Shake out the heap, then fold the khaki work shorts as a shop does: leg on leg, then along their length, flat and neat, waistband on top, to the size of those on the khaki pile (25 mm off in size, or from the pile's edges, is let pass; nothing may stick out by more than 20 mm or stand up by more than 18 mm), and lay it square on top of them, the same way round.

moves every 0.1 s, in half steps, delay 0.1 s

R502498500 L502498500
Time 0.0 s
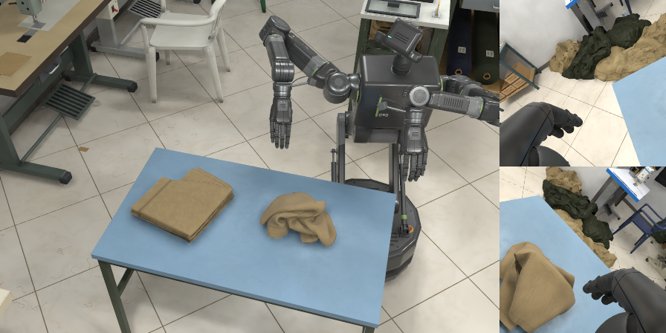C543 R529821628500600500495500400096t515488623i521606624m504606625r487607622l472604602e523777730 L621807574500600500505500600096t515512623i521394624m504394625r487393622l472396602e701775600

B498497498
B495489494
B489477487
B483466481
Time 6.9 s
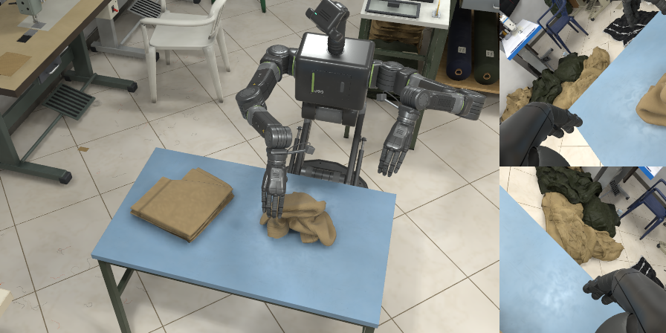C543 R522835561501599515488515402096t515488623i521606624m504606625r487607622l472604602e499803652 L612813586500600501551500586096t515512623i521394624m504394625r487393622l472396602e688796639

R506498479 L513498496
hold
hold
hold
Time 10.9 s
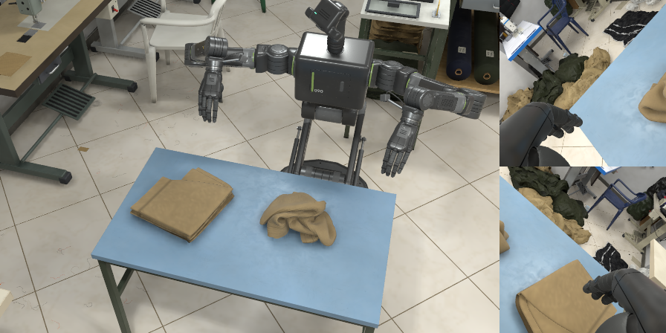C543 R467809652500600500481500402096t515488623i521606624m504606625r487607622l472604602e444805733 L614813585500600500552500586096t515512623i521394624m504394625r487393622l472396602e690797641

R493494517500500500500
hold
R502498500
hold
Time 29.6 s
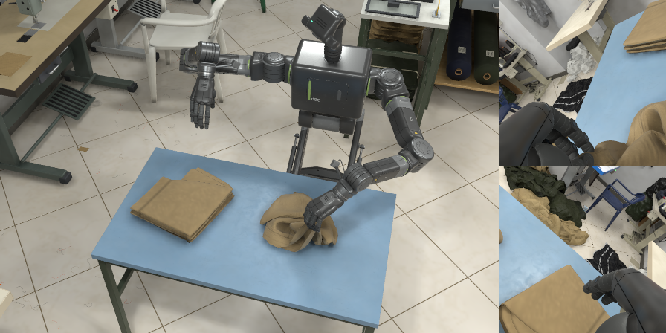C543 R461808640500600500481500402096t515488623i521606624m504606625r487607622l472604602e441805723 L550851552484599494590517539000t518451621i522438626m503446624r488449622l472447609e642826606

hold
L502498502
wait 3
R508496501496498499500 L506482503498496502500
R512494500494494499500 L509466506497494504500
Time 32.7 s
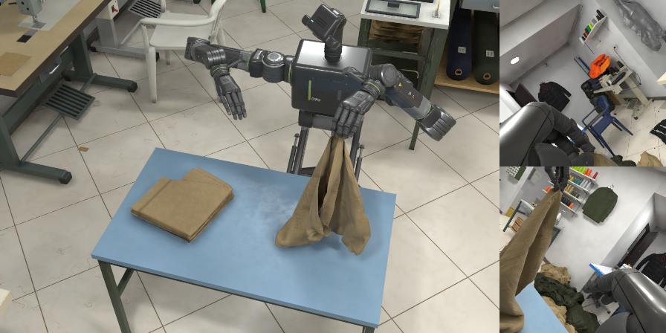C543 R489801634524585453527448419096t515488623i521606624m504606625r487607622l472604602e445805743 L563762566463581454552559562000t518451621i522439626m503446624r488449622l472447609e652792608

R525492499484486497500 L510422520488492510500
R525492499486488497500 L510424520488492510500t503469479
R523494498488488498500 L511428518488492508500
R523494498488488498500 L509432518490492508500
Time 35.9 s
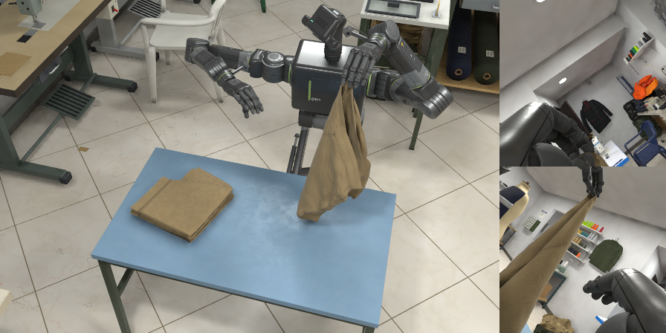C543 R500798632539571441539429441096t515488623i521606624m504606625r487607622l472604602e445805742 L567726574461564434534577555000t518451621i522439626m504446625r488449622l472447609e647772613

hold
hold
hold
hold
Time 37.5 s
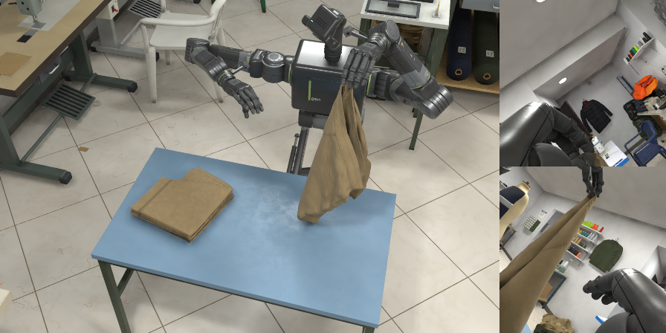C543 R500798632539571441539429441096t515488623i521606624m504606625r487607622l472604602e445805742 L567726574461564434534577555000t518451621i522439626m504446625r488449622l472447609e647772613

hold
hold
hold
hold
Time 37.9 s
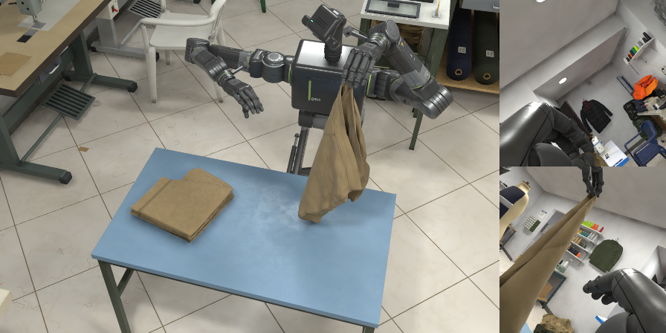C543 R500798632539571441539429441096t515488623i521606624m504606625r487607622l472604602e445805742 L567726574461564434534577555000t518451621i522439626m504446625r488449622l472447609e647772613

hold
hold
hold
hold
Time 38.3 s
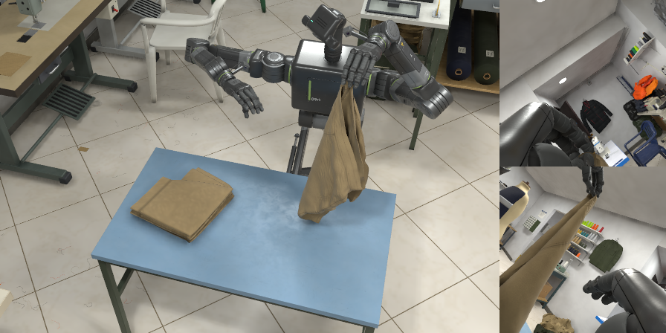C543 R500798632539571441539429441096t515488623i521606624m504606625r487607622l472604602e445805742 L567726574461564434534577555000t518451621i522439626m504446625r488449622l472447609e647772613

hold
hold
hold
hold
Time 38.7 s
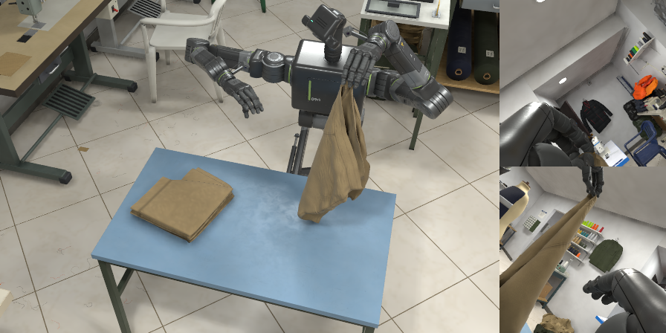C543 R500798632539571441539429441096t515488623i521606624m504606625r487607622l472604602e445805742 L567726574461564434534577555000t518451621i522439626m504446625r488449622l472447609e647772613

hold
hold
hold
hold
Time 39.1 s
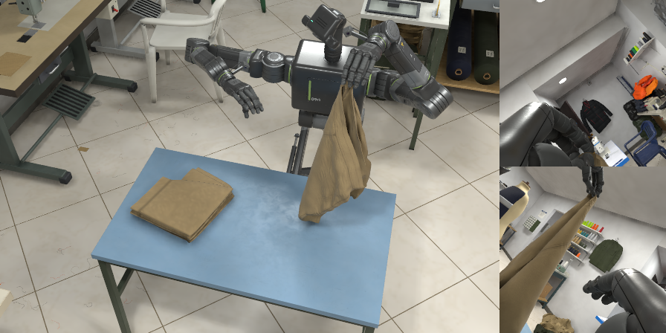C543 R500798632539571441539429441096t515488623i521606624m504606625r487607622l472604602e445805742 L567726574461564434534577555000t518451621i522439626m504446625r488449622l472447609e647772613

hold
hold
hold
hold
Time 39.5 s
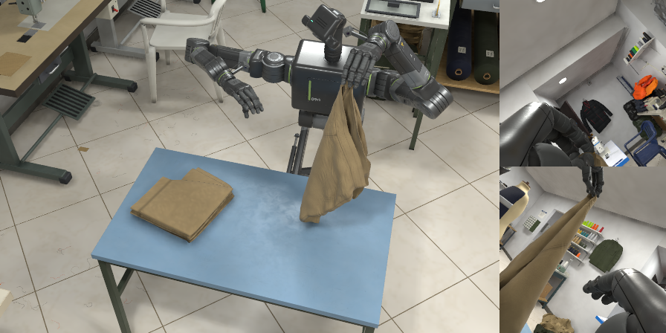C543 R500798632539571441539429441096t515488623i521606624m504606625r487607622l472604602e445805742 L567726574461564434534577555000t518451621i522439626m504446625r488449622l472447609e647772613

hold
hold
hold
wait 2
R503500496505498497500 L505496507500506502500
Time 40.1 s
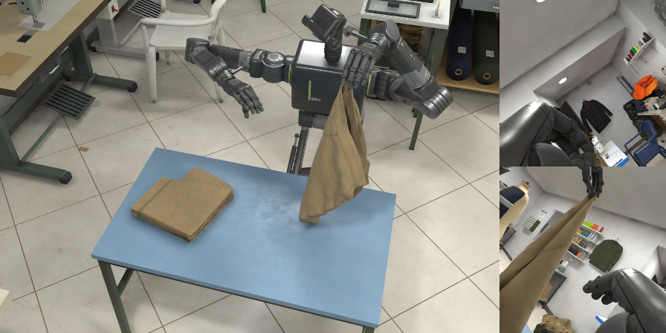C543 R500798632539571441539429441096t515488623i521606624m504606625r487607622l472604602e445805742 L567726574461564434534577555000t518451621i522439626m504446625r488449622l472447609e647772613

R502502490507498493500 L506496511500512502500
R501502484512498490500 L508496512500516500500
R501502482514498490500 L508496512500518500500
R501502482514498490500 L510494514500520500500
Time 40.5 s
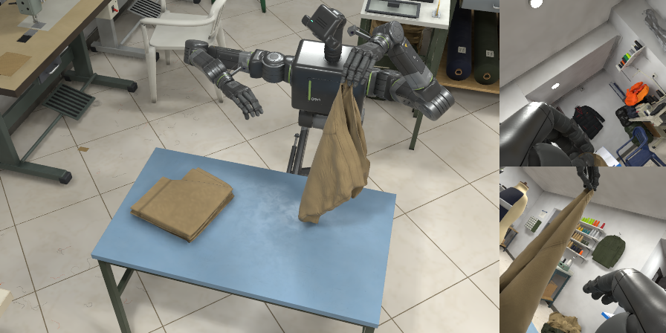C543 R500799630543572446536431437096t515488623i521606624m504606625r487607622l472604602e444806739 L567726575455564438538577552000t518451621i522439626m504446625r488449622l472447609e648774613

R502504480514500488500 L509494516500522502500
R502504478517500487500 L509494516500524502500
R501506476519498487500 L507496516500528500500
R501506474519498487500 L507496518500528500500
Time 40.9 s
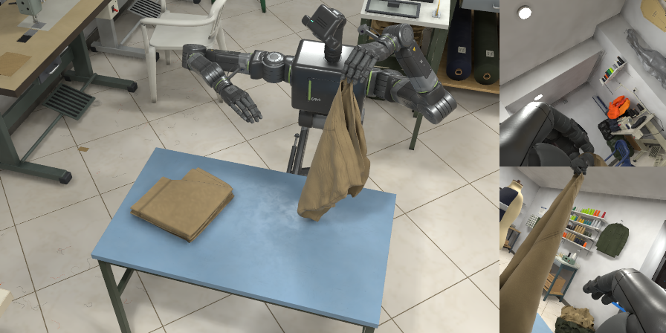C543 R500800625550574454531436430096t515488623i521606624m504606625r487607622l472604602e442806733 L567725578446564446545577545000t518451621i522439626m504446625r488449622l472447609e650777612

R499506473519498485500 L507496518500530500500
R499506473521498484500 L509494518500530500500
R499506471521498484500 L508494520500532502500
R500506469521498484500 L508494520500532502500
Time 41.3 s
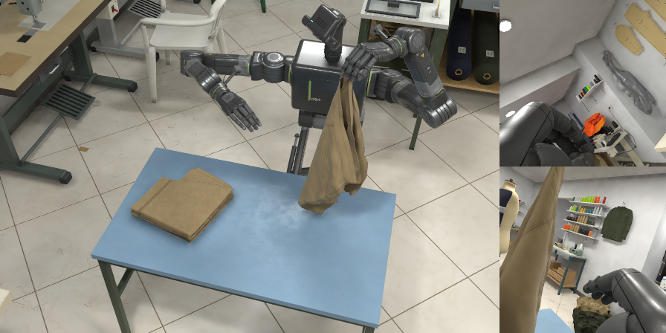C543 R500802620558574466526443422096t515488623i521606624m504606625r487607622l472604602e441808724 L568725582436564458554577535000t518451621i522439626m504446625r488449622l472447609e651780611

R500508469523498484500 L506496520500534500500
R500508469523498484500 L506496520500534500500
R500508469524498482500 L506494522500534500500
R500510467524498482500e502500460 L506494522500534500500
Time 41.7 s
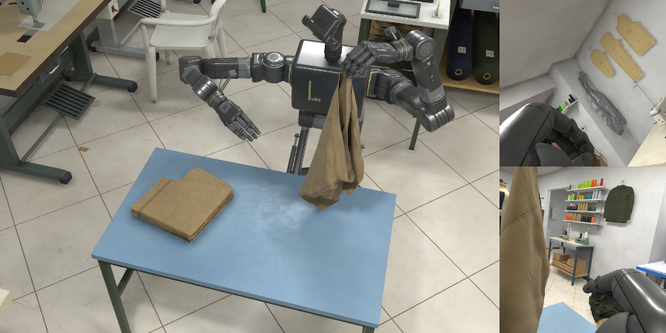C543 R500804614567571479521454414096t515488623i521606624m504606625r487607622l472604602e440809715 L568725586428564474560577521000t518451621i522439626m504446625r488449622l472447609e649783610

R500510467524498482500 L506494522500534500500
R500508469521500484500 L506496520500534500500i498529487
R500510469523498484500 L506496520500534500500
R500510469523498484500 L505496517500532500500
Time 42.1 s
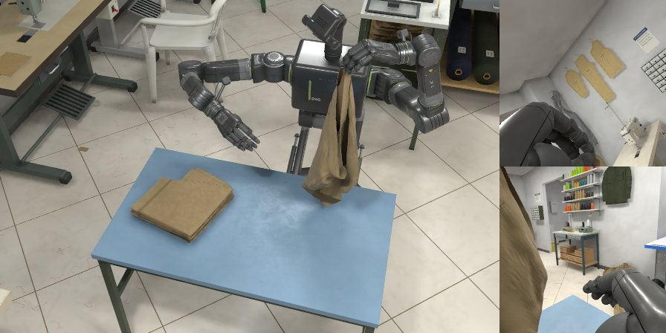C543 R500806608576564490517466408096t515488623i521606624m504606625r487607622l472604602e441809707 L569724590424564491564577507000t518451621i521438626m504446624r488449622l472447609e645784608

R500508469521498484500 L505494519500532500500
R499508471521500484500 L505494519500532500500
R501506474519498483500 L505494519500530500500
R501506476519498485500 L505496517500528500500
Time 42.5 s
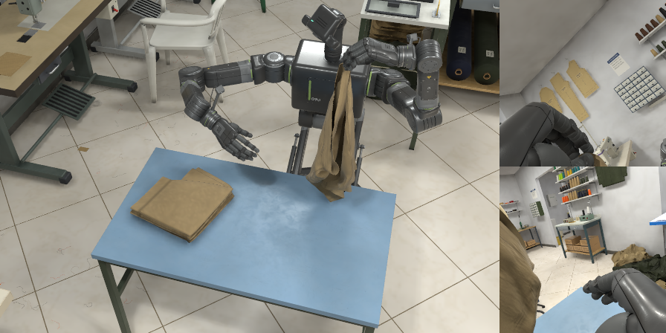C543 R499808602583555501515479403096t515488623i521606624m504606625r487607622l472604602e442811698 L569724594424564509564577493000t518451621i521438626m504446624r488449622l472447609e640783608

R501508476519498487500 L505496517500526500500
R500508478517500487500 L503496515500526500500
R502506480517500487500 L503494515500524500500
R501506482514498488500 L503494515500522500500
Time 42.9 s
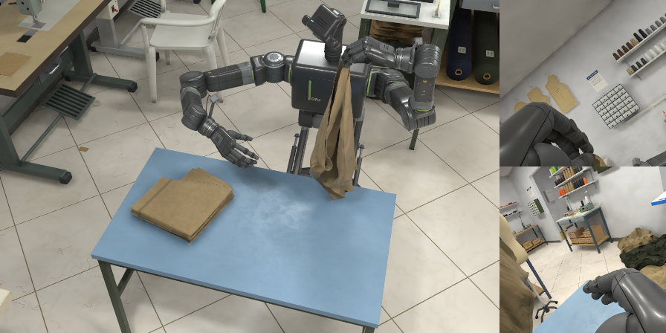C543 R499809597588546508515490402096t515488623i521606624m504606625r487607622l472604602e444812692 L570724597427564522561577481000t518451621i521438626m504446624r488449622l472447609e634781608

R501506482514498490500 L503496515500520500500
R501504484512498492500 L504498511500518500500
R503502486510500492500e506496481 L504496509500516500500
R503500494507500495500 L504496509
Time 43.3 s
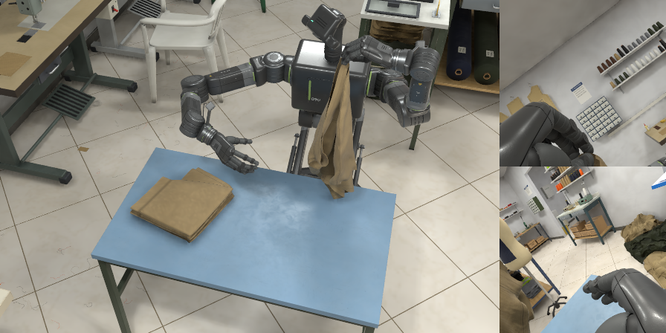C543 R499811593591539514516498401096t515488623i521606624m504606625r487607622l472604602e446813687 L570723600430564532558577473000t518451621i521438626m504446624r488449622l472447609e630779609

R502498500
R502496502
hold
hold
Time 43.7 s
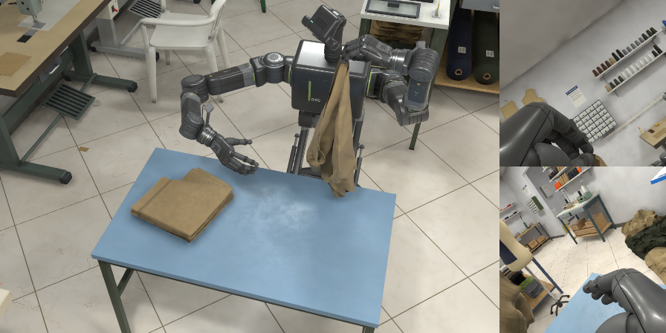C543 R499811593592537514516500401096t515488623i521606624m504606625r487607622l472604602e446812686 L570723601431564534557577471000t518451621i521438626m504446624r488449622l472447609e629778609

hold
hold
hold
hold
hold
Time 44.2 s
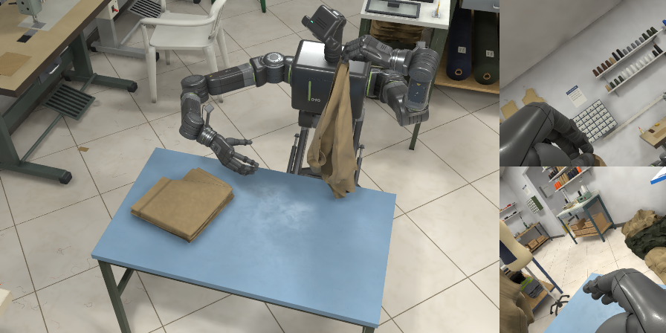C543 R499811593592537514516500401096t515488623i521606624m504606625r487607622l472604602e446812686 L570723601431564534558577472000t518451621i521438626m504446624r488449622l472447609e629778609

hold
hold
hold
hold
